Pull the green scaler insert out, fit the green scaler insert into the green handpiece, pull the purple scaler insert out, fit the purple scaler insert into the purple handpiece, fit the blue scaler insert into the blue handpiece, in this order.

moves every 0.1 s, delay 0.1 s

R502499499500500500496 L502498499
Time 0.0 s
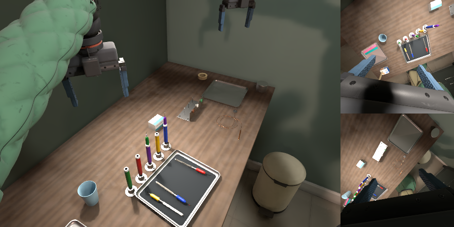C540 R564578478500600500595500531110e677541422 L457580361500600500595500531110e457552238

R498502494500499501500
R492507486500496503490
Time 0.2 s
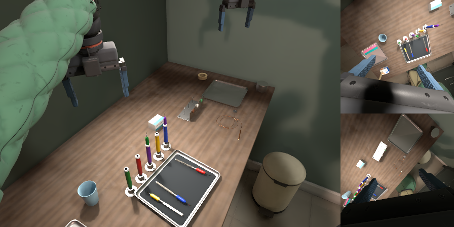C540 R564578477500600500595500531109e678542422 L457580361500600500595500531110e457552238

R484514476500493506500
R478520467499489508493
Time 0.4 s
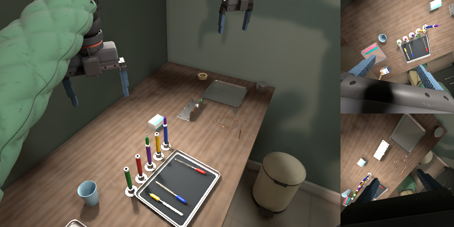C540 R561581473496600500593504536100e679543423 L457580361500600500595500531110e457552238

R473524462500487510500e500515510
R471525460500485512493e501516510
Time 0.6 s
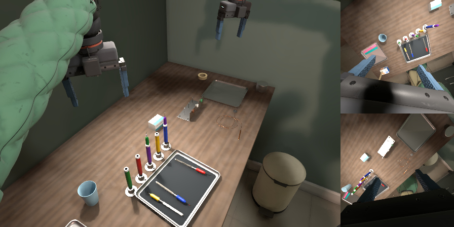C540 R555587465490599499589510544093e680545424 L457580361500600500595500531110e457552238

R471523460501484513500
R471524459501482514493
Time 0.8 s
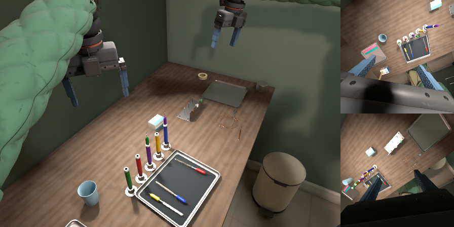C540 R548592456481598498582517554086e682548426 L457580361500600500595500531110e457552238

R471524460502482515500
R471525460503481516493e499526515
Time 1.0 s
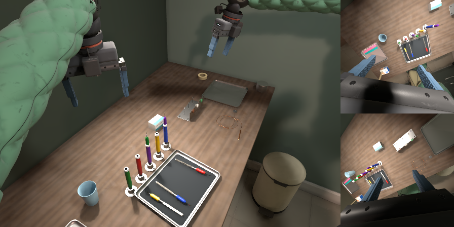C540 R542597448472596496572524565079e683553429 L457580361500600500595500531110e457552238

R470524459505481517500e497526514
R470523459506481517493e495528514
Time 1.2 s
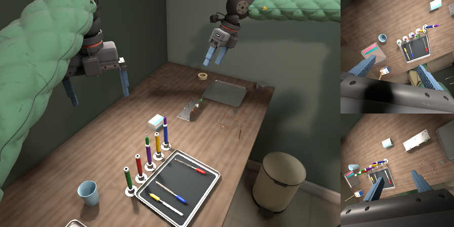C540 R536603440461592495560529575072e684557431 L457580361500600500595500531110e457552238

R470523459507482517500e492530514
R471523460508482517493e490529513
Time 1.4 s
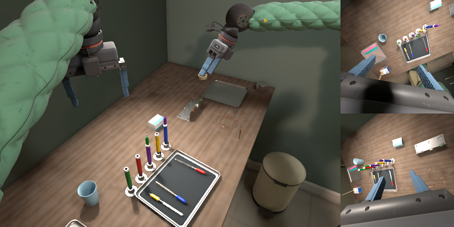C540 R529608432452587494546531583065e683562434 L457580361500600500595500531110e457552238

R471524459509483518500e488529512
R470524459510483518493e485528511
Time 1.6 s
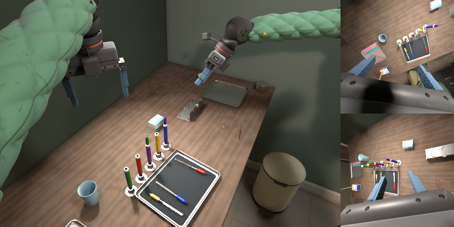C540 R523613424442581492531531590058e681567436 L457580361500600500595500531110e457552238

R470523459511484517500
R471522460511486516493
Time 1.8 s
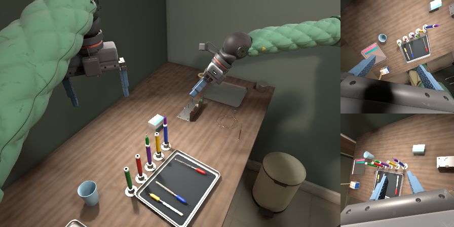C540 R517618415434574491517526595051e678571437 L457580361500600500595500531110e457552238

R472523459511487516500 L501499499
R471524460511488516494e471516503
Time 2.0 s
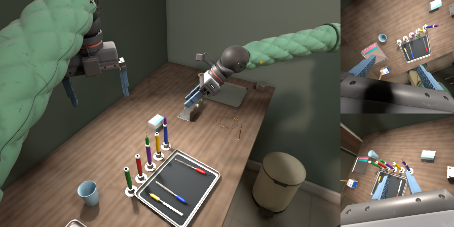C540 R510623407427567490505520598044e674574438 L457580361500600500595500531110e457552238

R470523464511490515500
R467524466511491514500
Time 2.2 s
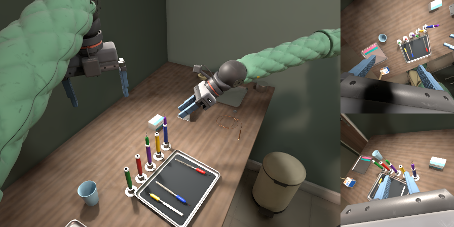C540 R504628399421560489496512599038e668576438 L457580361500600500595500531110e457552238

R466523473509492512500
R466521481507494509500
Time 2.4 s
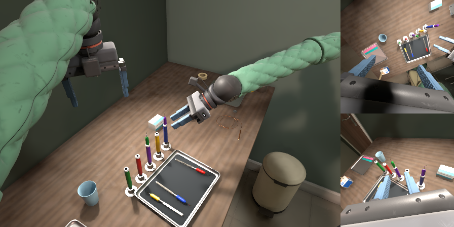C540 R496633393416554488489505599038e661581439 L457580361500600500595500531110e457552238

R471517488505497506500
R478512492
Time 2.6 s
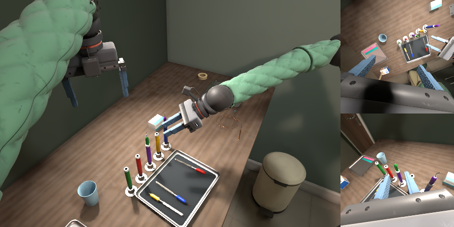C540 R490638391415551488486500599038e654588439 L457580362500600500595500531110e457552238

R488506496
hold
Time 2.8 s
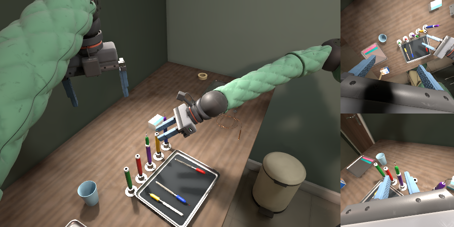C540 R486639390414550488486500599038e651591439 L457580361500600500595500531110e457552238

hold
L502498500
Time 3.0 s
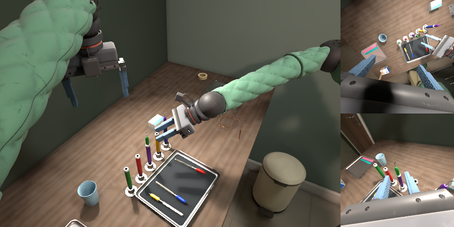C540 R486639390414550488486500599038e651591439 L457580361500600500595500531110e457552238

R501499499
hold
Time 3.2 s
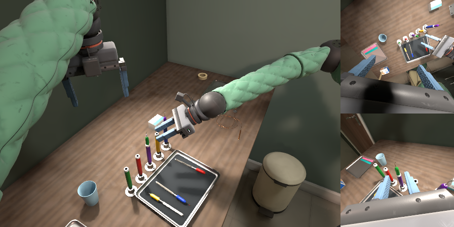C540 R486639390414550488486500599038e651591439 L457580361500600500595500531110e457552238

hold
R502498498 L502498498
hold
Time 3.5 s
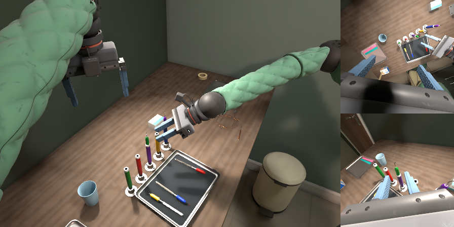C540 R486640390414550488486500599038e651591439 L457580361500600500595500531110e457552238

hold
R502498499
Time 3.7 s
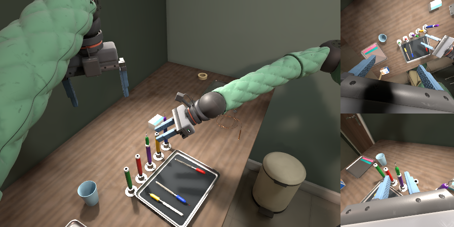C540 R486639390414550488487500599038e651591439 L457580361500600500595500531110e457552238

hold
R499500499500500500495
R491505498
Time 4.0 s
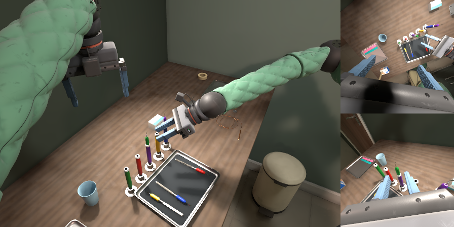C540 R486639390414550488487500599038e651591439 L457580361500600500595500531110e457552238

R483511497500500500490
R479513497
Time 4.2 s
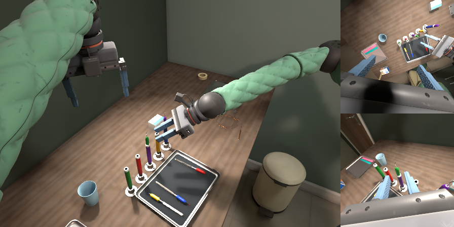C540 R484641389414550488486500599028e647593438 L457580361500600500595500531110e457552238

R480512497500500500496
R484508497
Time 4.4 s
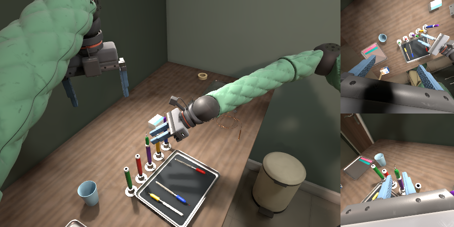C540 R479644389414550488486500599024e642595438 L457580361500600500595500531110e457552238

R490505497
R496502499
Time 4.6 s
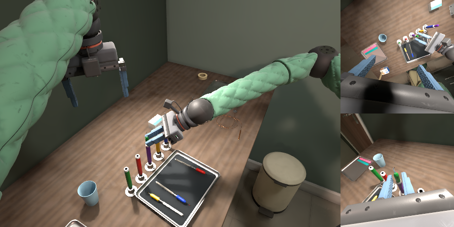C540 R476646388414550488486500599024e640596437 L457580361500600500595500531110e457552238

hold
hold
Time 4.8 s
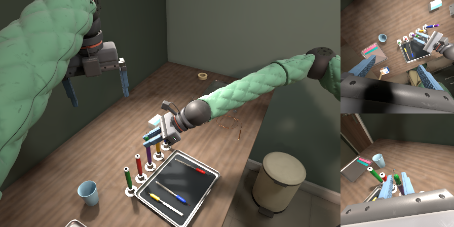C540 R475647388414550488486500599024e639597437 L457580361500600500595500531110e457552238

R501498499500500500476
hold
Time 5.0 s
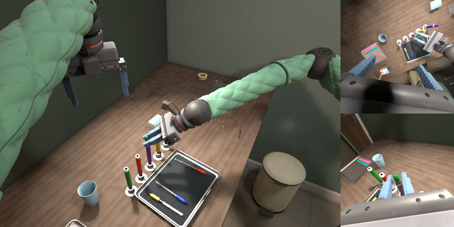C540 R475647388414550488486500599024e639597437 L457580361500600500595500531110e457552238

hold
R502499499
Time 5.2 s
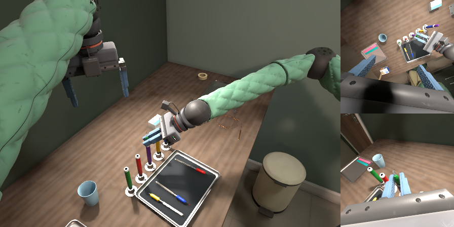C540 R475647388414550488486500599011e639597437 L457580361500600500595500531110e457552238

hold
hold
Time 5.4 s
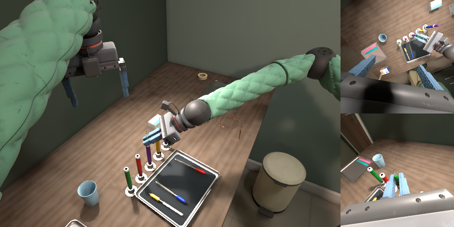C540 R475647388414550488486500599011e639597437 L457580361500600500595500531110e457552238

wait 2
R501494499
R502489499
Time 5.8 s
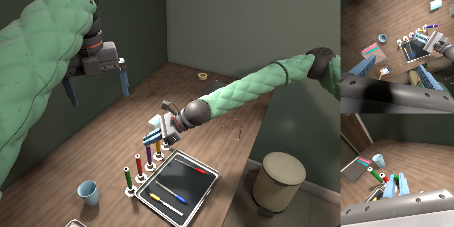C540 R475647388414550488486500599011e639597437 L457580361500600500595500531110e457552238

R502480499
R502472499
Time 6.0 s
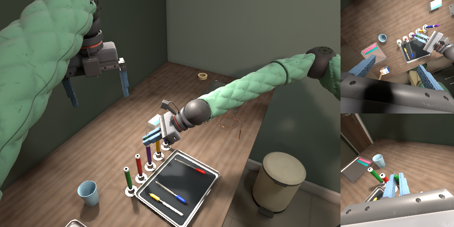C540 R475645388414550488486500599011e640594436 L457580361500600500595500531110e457552238

R502466499 L502498499
R501463499e498468491
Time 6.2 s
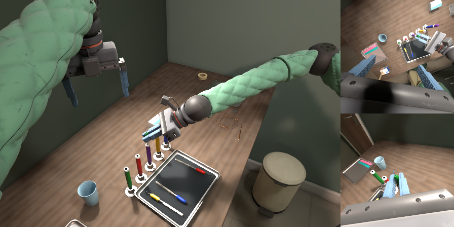C540 R475639388414550488486500599011e640588435 L457580361500600500595500531110e457552238

R501462499
R501463499
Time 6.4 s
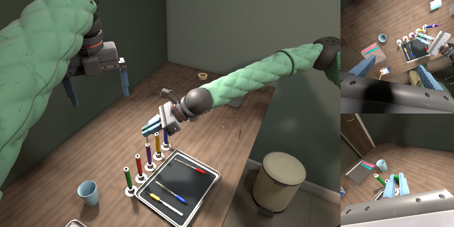C540 R475631388414550488486500599011e641581433 L457580361500600500595500531110e457551238

R502467499
R502474499
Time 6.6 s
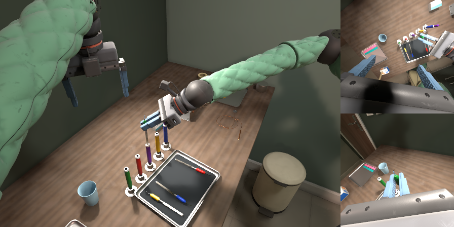C540 R475624388414550488486500599011e642576432 L457580361500600500595500531110e457551238

R502485500
R501494499
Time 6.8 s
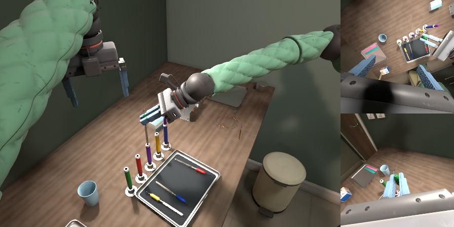C540 R475619388414550488486500599011e642574431 L457580361500600500595500531110e457551238

hold
hold
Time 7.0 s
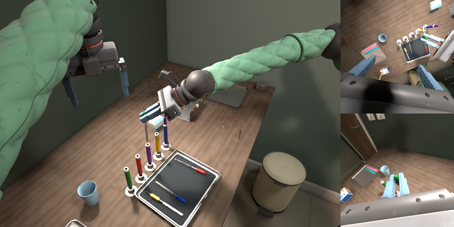C540 R475619388414550488486500599011e642574431 L457580361500600500595500531110e457551238

R498494493
R494489485
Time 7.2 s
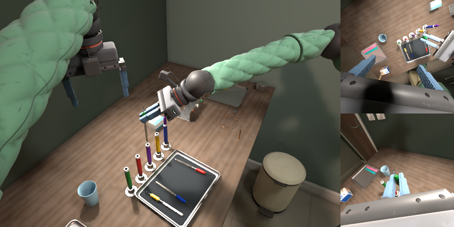C540 R475619388414550488486500599011e641574431 L457580361500600500595500531110e457551238

R487490473
R481495464
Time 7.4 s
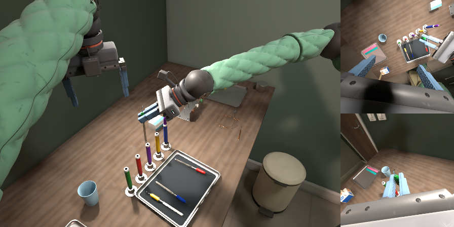C540 R473617385414550488486500599011e638572429 L457580361500600500595500531110e457552238

R478498459e463498483
R477498458
